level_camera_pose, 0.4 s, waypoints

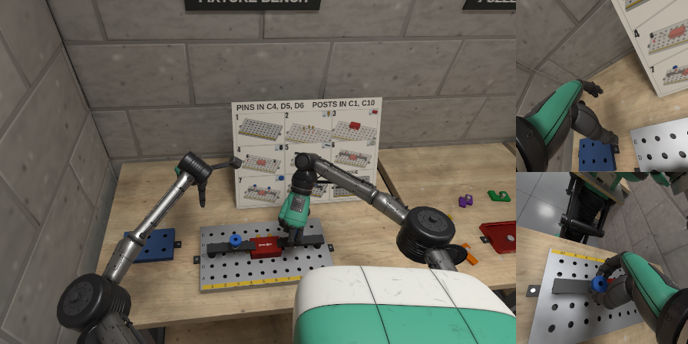R 144 791 526, 3 100 -1, -33 0 -94, 28, tips 15 23 124, 24 66 125, 6 67 125, -10 43 56, -22 42 51. L -147 712 625, -3 100 2, 32 2 -95, 93, tips 15 7 124, 23 -101 125, 6 -101 125, -10 -40 66, -22 -39 60. Base. Camera 888, 3 71 70, 100 -4 0
R536698382503600499467500406028t500500500i500500500m500500500r500500500l500500500 L463678406497600502532502405093t500500500i500500500m500500500r500500500l500500500 B500500500

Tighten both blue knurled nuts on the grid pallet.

R536698382502600499467500406014t503517496i499492498m500493497 L479685392499600500570501429055t500480500i500520500m500519500
